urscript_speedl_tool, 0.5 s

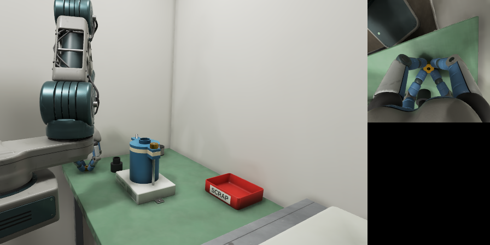R -354 355 887, 0 100 0, 49 0 87, 19, tips 0 -19 157, 19 0 157, 0 18 156, -19 0 156. Base. Camera 375, 1 19 98, 100 -5 0

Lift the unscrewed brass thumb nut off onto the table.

speedl(in_tool([0.001, -0.001, 0.003, 0.00, 0.00, 0.00]), a=5)
rq_move(194)
set_thumb([0.000, -0.024, 0.003])
set_index([0.028, 0.002, 0.005])
set_middle([0.000, 0.030, 0.005])
set_ring([-0.030, 0.002, 0.005])
set_base([0.000, 0.000, 0.000])
